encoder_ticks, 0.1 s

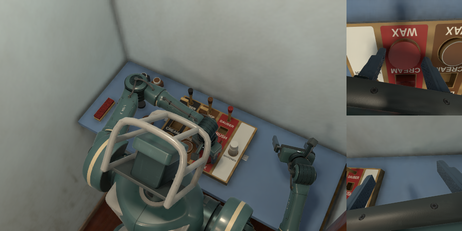R joints 11 28 6 124 -131 77 3, 501 -249 127, 74 40 -55, 35 -92 -19, 110. L joints 86 19 -95 115 84 -86 81, 336 14 56, 0 0 -100, 26 97 0, 64. Torso joints 336. Base. Camera -233 -288 1369, 42 33 -84, 52 -85 -7
2173,2365,2121,3456,553,2926,2078,110,3027,2265,963,3356,3002,1072,2974,64,336,0,0,2048

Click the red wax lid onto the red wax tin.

2176,2366,2121,3458,554,2929,2081,110,3031,2266,966,3358,3004,1070,2976,37,335,0,0,2048
